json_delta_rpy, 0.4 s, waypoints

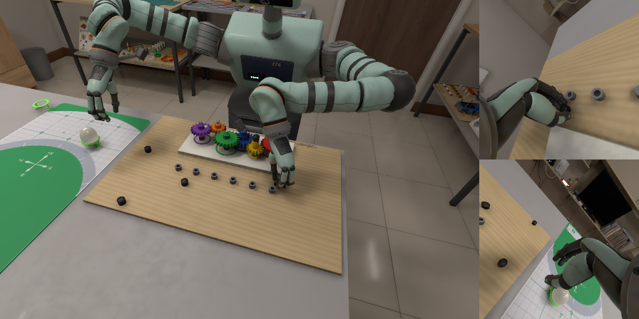R 634 -315 125, 0 0 -100, 100 -1 0, 28, tips 13 19 105, 20 60 105, 5 60 105. L 633 133 23, -1 0 -100, -71 -70 1, 12, tips 13 -27 104, 20 -51 105, 5 -51 105. Base. Camera 1075 151 482, -71 -19 -67, -29 96 3

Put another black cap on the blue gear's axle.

{"right": {"position": {"x": 0.1, "y": -0.2, "z": -0.1}, "grip": 0.36, "thumb": {"thumb_x": -0.2, "thumb_y": 0.1, "thumb_z": 0.0}, "index": {"index_x": 0.0, "index_y": -0.1, "index_z": 0.0}}, "left": {"position": {"x": -1.6, "y": -1.6, "z": 18.8}, "grip": 0.00, "thumb": {"thumb_x": 1.0, "thumb_y": -6.0, "thumb_z": -1.3}, "index": {"index_x": -0.3, "index_y": 3.8, "index_z": -0.8}, "middle": {"middle_x": 0.4, "middle_y": 1.7, "middle_z": -0.2}}, "base": {"forward": -0.4, "left": 0.1, "turn_left": 0.0}}
